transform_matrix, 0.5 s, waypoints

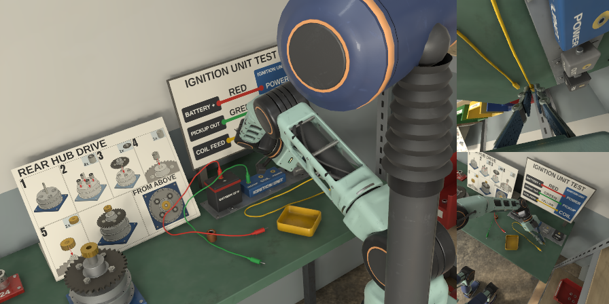R 604 -306 47, -14 -73 -67, 97 -23 4, 11. Base. Camera -386 524 861, 77 -41 -49, -53 -84 -12
matrix: 0.177 0.974 -0.144 0.604 0.646 -0.225 -0.729 -0.306 -0.742 0.036 -0.669 0.047; gripper: 0.011
base: 0.000 0.000 0.000

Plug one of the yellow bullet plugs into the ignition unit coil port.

matrix: 0.622 0.783 -0.023 0.628 0.697 -0.567 -0.439 -0.280 -0.357 0.257 -0.898 0.093; gripper: 0.000
